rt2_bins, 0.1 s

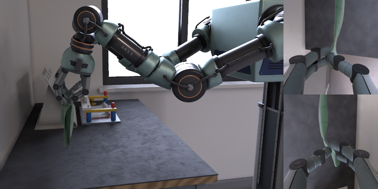R 673 -87 243, 24 18 -95, 97 2 25, 1, tips 0 -7 145, 12 6 147, -12 18 144. L 671 83 244, 24 -18 -95, -97 -2 -24, 0, tips 0 1 143, 12 -8 146, -12 -13 145. Base. Camera 657 934 426, -22 -96 -19, -97 22 1

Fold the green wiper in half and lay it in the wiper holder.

0 128 128 128 128 128 128 254 128 128 128 128 128 128 128 128 128 128 128 128 128 128 128 255 128 128 128 128 128 128 128 128 128 126 121 128
